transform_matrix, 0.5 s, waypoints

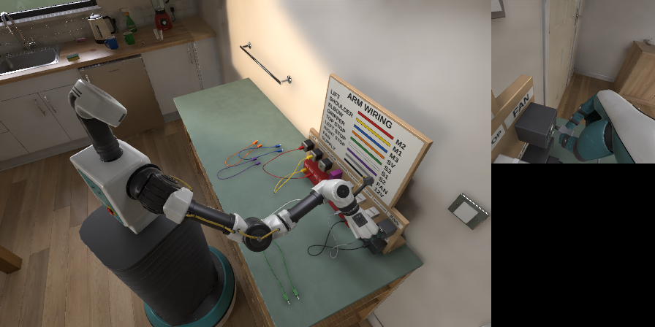R 435 -743 169, 35 -30 -89, -54 -84 7, 1, tips 21 36 124, 19 58 126, 7 45 63, -10 44 56, -22 42 51. Base. Camera -176 -720 1039, 52 46 -72, 62 -78 -6
matrix: 0.762 -0.542 0.354 0.435 -0.456 -0.837 -0.301 -0.743 0.459 0.068 -0.886 0.169; gripper: 0.001; thumb: 0.021 0.036 0.124; index: 0.019 0.058 0.126; middle: 0.007 0.045 0.063; ring: -0.010 0.044 0.056; little: -0.022 0.042 0.051
base: 0.000 0.000 0.000

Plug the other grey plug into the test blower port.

matrix: 0.763 -0.542 0.352 0.433 -0.456 -0.838 -0.300 -0.741 0.458 0.068 -0.886 0.169; gripper: 0.000; thumb: 0.019 0.050 0.119; index: 0.018 0.043 0.120; ring: -0.011 0.042 0.056; little: -0.021 0.041 0.051
